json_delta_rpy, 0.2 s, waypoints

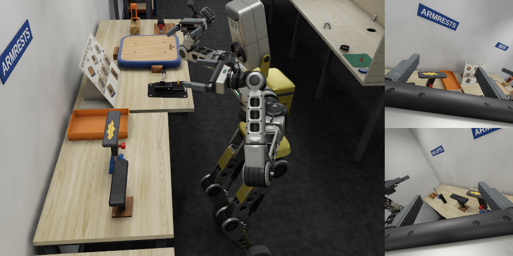R 286 -211 545, 78 63 -7, 60 -77 -21, 110. L 353 161 572, 77 -63 -7, -61 -77 19, 110. Base. Camera 707 1166 1171, -26 -74 -61, -95 32 2

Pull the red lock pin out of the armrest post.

{"right": {"position": {"x": -0.1, "y": 0.5, "z": 0.3}}, "left": {"position": {"x": 0.0, "y": 0.4, "z": 0.1}, "rotation": {"roll": 0.0, "pitch": 0.0, "yaw": -0.1}}, "base": {"forward": 49.6, "left": 1.2, "turn_left": 3.5}}
